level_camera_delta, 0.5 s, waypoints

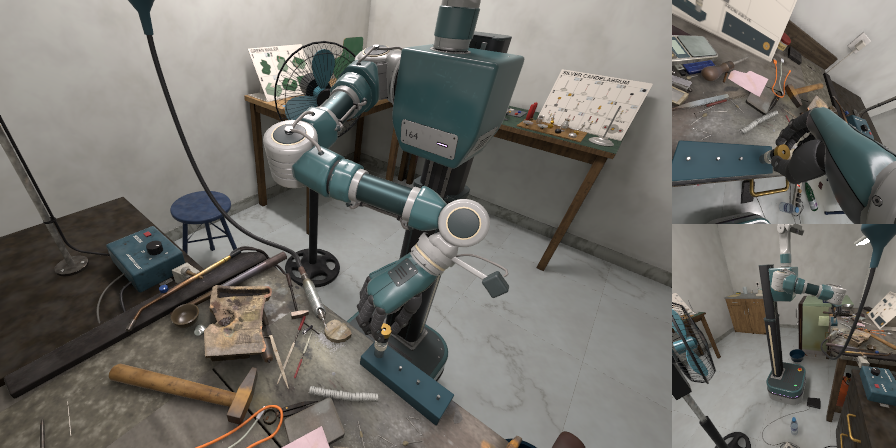R 113 470 358, -1 100 2, -93 0 -37, 17, tips 17 33 124, 22 63 126, 4 67 125, -13 60 122, -27 61 109. Base. Camera 1371, 3 58 82, 100 -5 0

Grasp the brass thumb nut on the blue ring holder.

R496501502502627501485t498510497i499492498m500495498r500500500l500500500 B500500500
